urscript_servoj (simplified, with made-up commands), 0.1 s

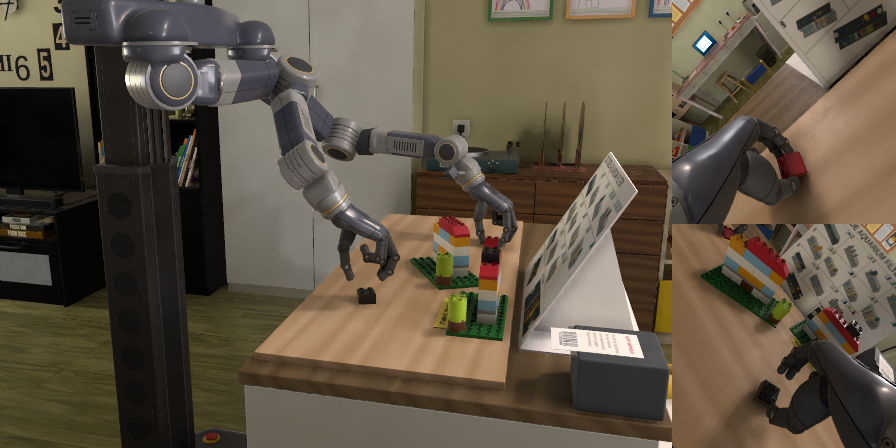R joints -57 85 122 114 -29 -66 -104, 437 -140 70, 0 0 -100, 92 38 0, 43, tips 15 17 124, 23 75 125, 6 75 125, -10 40 66, -22 39 59. L joints 45 56 -73 60 50 -49 3, 643 294 32, 0 1 -100, -99 15 0, 28, tips 15 -24 125, 24 -66 126, 6 -67 125, -10 -41 65, -21 -39 59. Torso joints 602. Base. Camera 716 -1287 456, -27 93 -24, 96 28 -1
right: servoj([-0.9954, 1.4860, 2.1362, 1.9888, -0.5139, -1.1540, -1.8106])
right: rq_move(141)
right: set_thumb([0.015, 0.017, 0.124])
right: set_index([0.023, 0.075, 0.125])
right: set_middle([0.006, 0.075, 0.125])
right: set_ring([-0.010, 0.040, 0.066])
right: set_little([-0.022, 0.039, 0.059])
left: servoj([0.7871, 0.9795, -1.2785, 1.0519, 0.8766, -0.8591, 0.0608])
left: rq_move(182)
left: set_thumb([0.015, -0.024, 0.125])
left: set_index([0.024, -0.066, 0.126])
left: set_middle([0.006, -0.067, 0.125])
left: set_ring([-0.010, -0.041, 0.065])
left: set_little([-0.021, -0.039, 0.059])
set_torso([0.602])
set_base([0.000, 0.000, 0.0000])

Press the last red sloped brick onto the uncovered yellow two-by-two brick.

right: set_thumb([0.016, 0.017, 0.124])
right: set_little([-0.021, 0.039, 0.059])
left: servoj([0.7909, 0.9862, -1.2747, 1.0604, 0.8874, -0.8707, 0.0494])
left: rq_move(223)
left: set_thumb([0.017, -0.041, 0.121])
left: set_index([0.023, -0.057, 0.124])
left: set_middle([0.006, -0.062, 0.123])
left: set_ring([-0.010, -0.041, 0.062])
left: set_little([-0.021, -0.039, 0.056])
